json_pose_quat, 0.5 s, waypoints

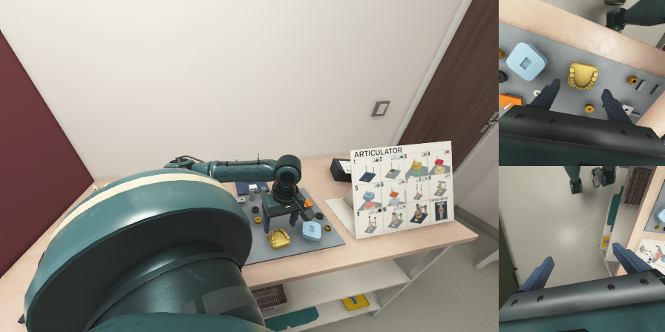R 389 -148 372, 0 0 -100, 0 100 0, 110. L 327 324 79, 0 0 -100, -97 24 0, 78. Base. Head 60 32. Camera 74 77 514, 42 73 -53, 86 -50 0
{"right": {"position": [0.389, -0.148, 0.372], "rotation": [0.000, 0.000, 1.000, 0.000], "gripper": 0.110}, "left": {"position": [0.327, 0.324, 0.079], "rotation": [0.001, -0.615, 0.789, 0.002], "gripper": 0.078}, "base": [0.000, 0.000, 0.000], "head": [1.044, 0.564]}

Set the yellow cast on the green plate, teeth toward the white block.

{"left": {"position": [0.325, 0.318, 0.060], "rotation": [-0.001, -0.615, 0.788, 0.001]}, "head": [1.042, 0.564]}
